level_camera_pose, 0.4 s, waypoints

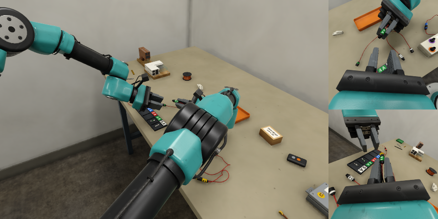R 46 505 728, -85 2 53, 45 -50 74, 9. L -41 498 730, 91 41 3, -10 29 -95, 25. Camera 600, -2 59 81, 100 4 0
R511626432415502553545450574009 L490625433591541503490529405025

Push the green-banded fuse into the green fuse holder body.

R511626432415502553545450574000 L480634432579555527529505404025
